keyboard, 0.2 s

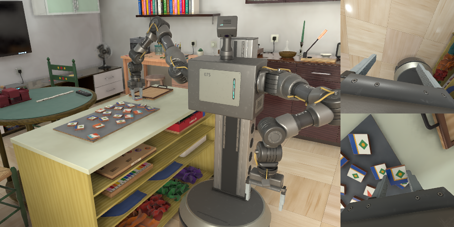R -241 569 1892, 0 100 -1, 79 1 61, 49. L 328 689 902, 0 100 0, -84 0 54, 110. Base. Camera 1375, -1 34 94, 100 3 0

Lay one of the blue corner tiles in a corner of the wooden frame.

R> d22 f2 w43 q7 x10
